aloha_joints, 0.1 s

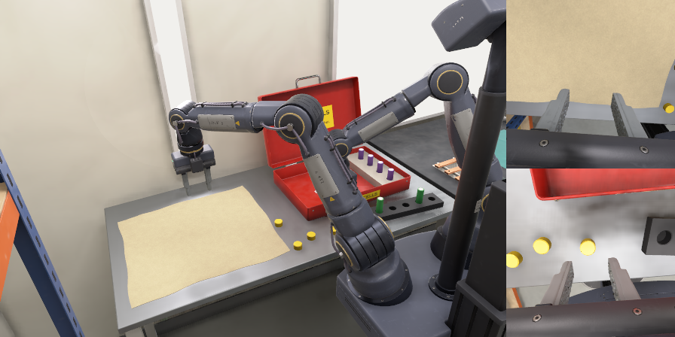R joints -50 42 6 97 -18 59 68, 308 124 94, 0 -1 -100, 0 -100 1, 42. L joints -2 23 -49 66 3 85 -43, 422 515 225, 0 0 -100, -1 -100 0, 50. Torso joints 453. Base. Camera -533 676 826, 82 -28 -50, -37 -93 -8
[-0.038, 0.398, -0.860, 1.151, 0.046, 1.478, -0.755, 0.46, -0.878, 0.735, 0.111, 1.700, -0.319, 1.032, 1.179, 0.38, 0.453, 0.000, 0.000, 0.000]

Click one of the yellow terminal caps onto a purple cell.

[-0.038, 0.398, -0.860, 1.152, 0.046, 1.479, -0.754, 0.46, -0.883, 0.750, 0.111, 1.702, -0.320, 1.012, 1.187, 0.38, 0.453, 0.000, 0.000, 0.000]
